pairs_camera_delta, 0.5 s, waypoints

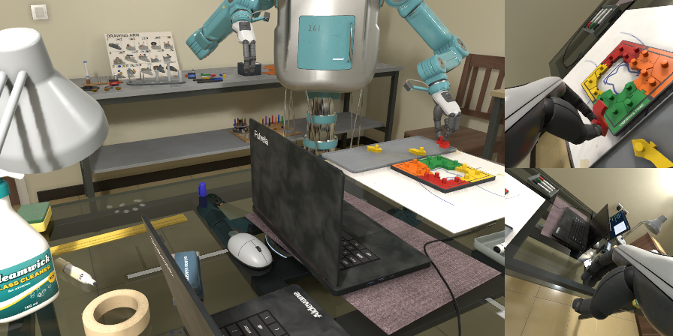R -12 -312 1268, 1 93 37, 9 37 -93, 31, tips 15 24 124, 24 70 125, 6 70 125. L 604 -102 1297, 2 92 39, -38 -35 86, 2, tips 15 -33 125, 16 -57 126, 6 -44 71. Base. Camera 469, -1 -93 -37

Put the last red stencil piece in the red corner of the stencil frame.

R: position x=+0 y=-1 z=+0 grip=+1 thumb thumb_x=+0 thumb_y=+0 thumb_z=+0 index index_x=+0 index_y=+0 index_z=+0 middle middle_x=+0 middle_y=+0 middle_z=+0 | L: position x=-20 y=+45 z=-111 rotation rx=+0.9 ry=+40.3 rz=+18.1 grip=-2 thumb thumb_x=+0 thumb_y=-4 thumb_z=+0 index index_x=+0 index_y=+4 index_z=-1 middle middle_x=+0 middle_y=+0 middle_z=+0 | base forward=+0 left=+0 turn_left=+0.0
